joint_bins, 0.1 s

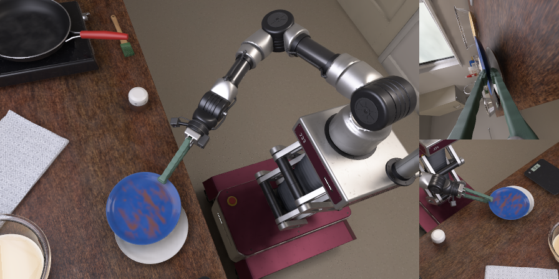R joints 82 101 71 115 74 -2 -93, 613 -60 878, 77 59 -25, -19 -15 -97, 3. Torso joints 202. Camera 762 301 1810, -30 -41 -86, -92 35 15

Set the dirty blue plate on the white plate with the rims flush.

125 131 135 131 114 111 143 0 128
